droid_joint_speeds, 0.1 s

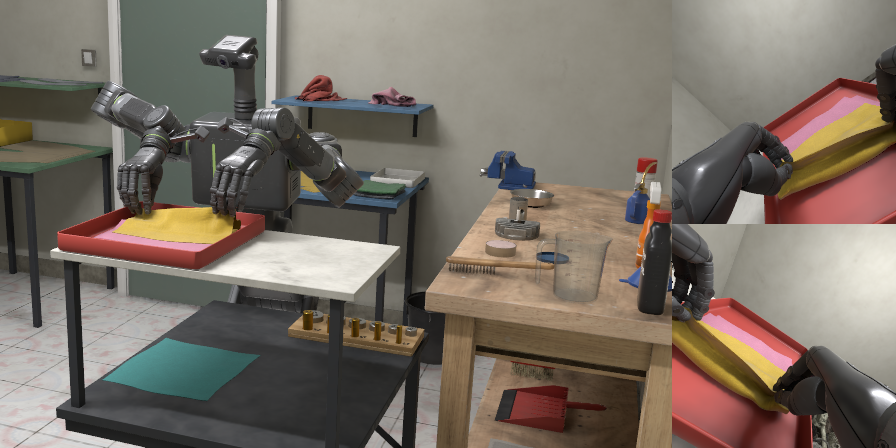R joints 121 6 -113 63 -107 53 -105, 699 13 362, 32 10 -94, 95 -6 31, 0, tips 14 41 125, 22 50 126, 3 50 125, -13 47 122, -28 49 109. L joints 89 24 -44 61 52 -71 17, 724 190 382, 25 -16 -95, -95 14 -28, 0, tips 16 -45 122, 22 -57 125, 4 -54 124, -12 -52 122, -28 -54 110. Torso joints 253. Base. Camera 2230 745 767, -95 -20 -25, -22 98 3

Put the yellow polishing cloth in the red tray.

[0.03, -0.02, 0.04, -0.06, 0.06, 0.03, -0.08, 1.00, 0.000, 0.000, 0.000, 0.000, 0.000, 0.000, 0.000, 0.000, 0.000, 0.000, 0.000, 0.000, 0.000, 0.000, 0.000, 0.00, 0.00, 0.00, 0.00, 0.00, 0.00, 0.00, 1.00, 0.000, 0.000, 0.000, 0.000, 0.000, 0.000, 0.000, 0.000, 0.000, 0.000, 0.000, 0.000, 0.000, 0.000, 0.000, 0.000, 0.000, 0.000, 0.00]
